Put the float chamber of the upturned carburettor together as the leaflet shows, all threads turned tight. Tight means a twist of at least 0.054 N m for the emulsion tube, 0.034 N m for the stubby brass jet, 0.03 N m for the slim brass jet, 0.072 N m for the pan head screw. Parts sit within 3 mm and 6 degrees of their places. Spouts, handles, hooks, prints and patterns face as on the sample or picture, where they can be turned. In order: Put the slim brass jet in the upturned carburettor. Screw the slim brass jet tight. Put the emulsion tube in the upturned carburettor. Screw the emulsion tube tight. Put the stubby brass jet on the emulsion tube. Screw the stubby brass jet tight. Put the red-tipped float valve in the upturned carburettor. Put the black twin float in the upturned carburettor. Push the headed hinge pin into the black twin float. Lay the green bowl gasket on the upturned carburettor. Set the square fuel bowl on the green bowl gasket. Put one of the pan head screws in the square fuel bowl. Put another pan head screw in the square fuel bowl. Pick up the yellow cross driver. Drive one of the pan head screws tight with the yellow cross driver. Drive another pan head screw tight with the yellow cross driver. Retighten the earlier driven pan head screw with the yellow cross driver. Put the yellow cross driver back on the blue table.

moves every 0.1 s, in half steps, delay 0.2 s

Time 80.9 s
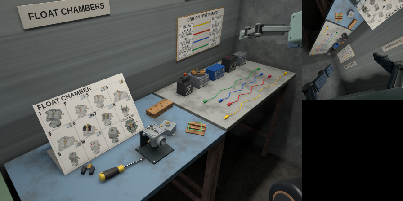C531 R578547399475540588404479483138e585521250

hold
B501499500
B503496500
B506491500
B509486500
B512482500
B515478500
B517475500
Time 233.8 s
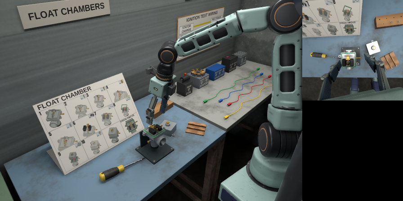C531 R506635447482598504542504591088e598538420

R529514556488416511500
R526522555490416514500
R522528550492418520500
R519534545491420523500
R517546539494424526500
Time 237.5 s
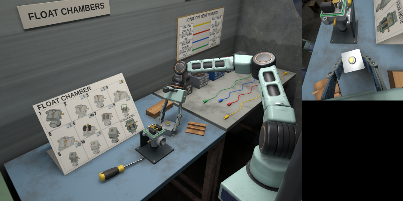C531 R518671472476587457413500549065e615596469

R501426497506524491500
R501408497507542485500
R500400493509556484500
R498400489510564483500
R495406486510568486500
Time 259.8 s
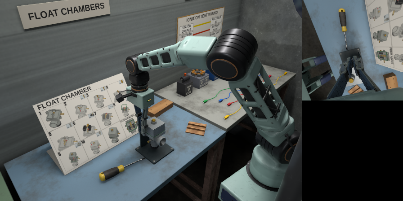C531 R490645433500600500431500573007e548547373

hold
hold
R498500501500500500510
R498500501500500500509
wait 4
R500482500
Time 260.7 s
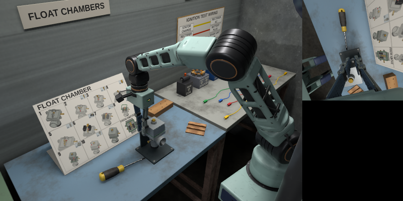C531 R489645433500600500431500573016e548548373

R500464500500500500536
R498456497
R489460488
R466480465500504500500
R444504444500508500500
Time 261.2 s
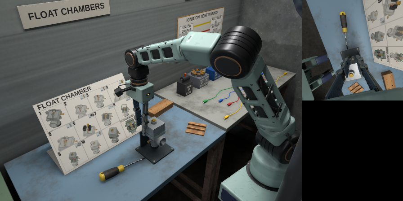C531 R488637432500600500431500573038e550546373

R429524432499512498500
R424534428500514500500
R424546428500514500500
R428552431500514500500
R438558441501514502500
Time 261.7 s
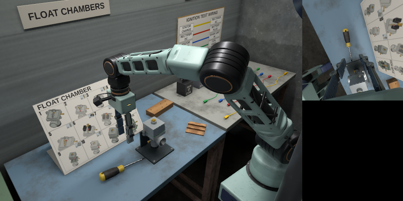C531 R470643414501600500440500580052e540556365

R447560451499510503500e468538485
R465558466499506503500
R479556480498504501500
R490544490498502501500
R497532499
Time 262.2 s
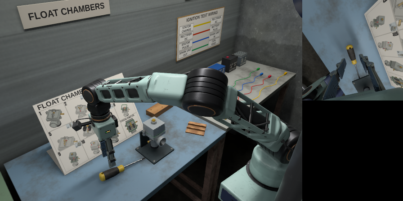C531 R458659402501600500447500585052e531567360

R500516500
R500504500
hold
R500500500
R500504500
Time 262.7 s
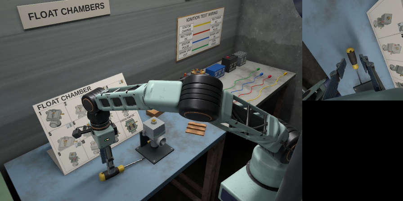C531 R457663402500600500447500585052e530568360

R504518499500498500500
R508532502
R508538502500498500500
R506534501
R503526501500498500500e493518486
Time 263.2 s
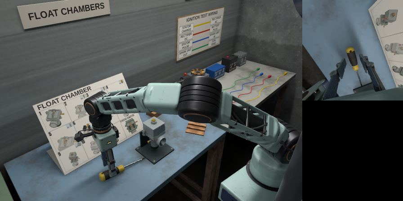C531 R459669402500600500446500584052e529569359

R500518500e493520483
R499510498
hold
hold
R500500500501500502478
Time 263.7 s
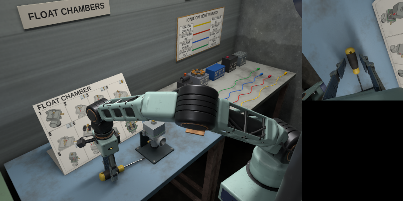C531 R459674402500600500445500584052e528573357

hold
hold
hold
R500500500500500500495
hold
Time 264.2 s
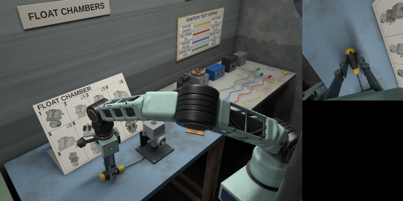C531 R459674402500600500445500584033e528572357

hold
hold
R502480499
R507460495498500501500
R534448482496502508500
R561448465493502515500
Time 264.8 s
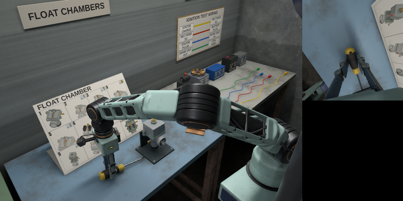C531 R459669402499600500445500584033e530570357

R583446455492502520500
R596450453490502521500
R600452458487504523500
R595454466487504523500
R576466477489502520500
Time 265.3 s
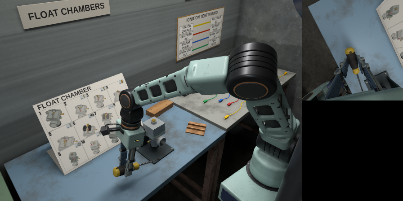C531 R481655391478597492448496585033e561544356

R549478490492500513500
R533480499494500509500e573472578
R533482499496502508500e579476618
R537490497495502506500e576488656
R531488496494500509500
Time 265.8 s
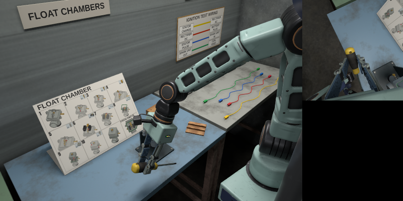C531 R496648387464592485450494586033e589531379

R529470504493502515500
R546458514491502518500
R557452526488502525500
R557448544486502529500
R548442569481502532500
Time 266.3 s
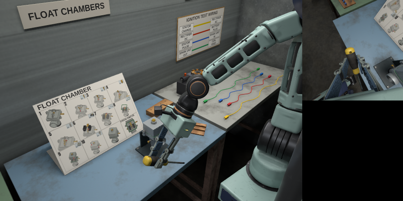C531 R507640390450584479452493588033e618537411

R535442590479502536500
R525448604478504539500
R513456607480504538500e595630561
R504460611479502536500e568632560
R497466616481502535500
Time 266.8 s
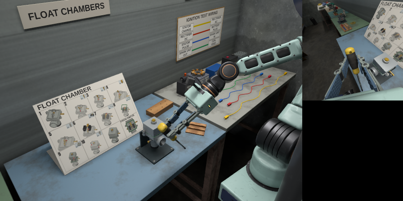C531 R517625414423555467457494590033e656569431

R497472619481502535500
R498478618481502535500
R502484620481504532500
R508494621483504531500
R516504618483502529500
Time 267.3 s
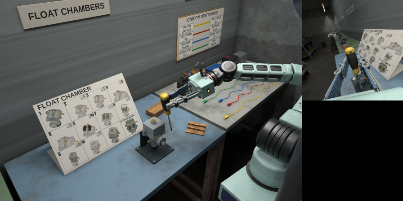C531 R517618446410521461460497591033e664608446

R522524606484500526500
R528548587487500523500
R527564564491502518500
R521568537494502512500
R510562515496500505500e497534492
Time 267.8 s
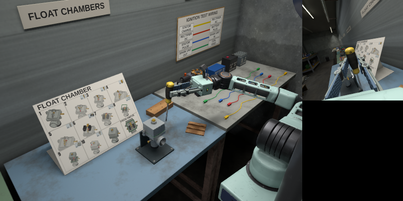C531 R524627473408494461461499592033e659639449

R503548505e501508497
R501536502e502498499
R501530502e503492501
R500524500e501492502
R499518498
